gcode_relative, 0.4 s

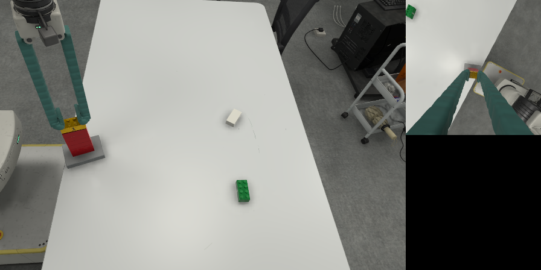R 532 -85 186, -6 -3 -100, -94 -35 7, 33. Camera 785 -589 825, 12 56 -82, 99 -7 10

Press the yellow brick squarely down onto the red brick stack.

G91 G1 X2.8 Y0.1 Z0.3 A-0.9 B3.7 C-0.4 S32.9
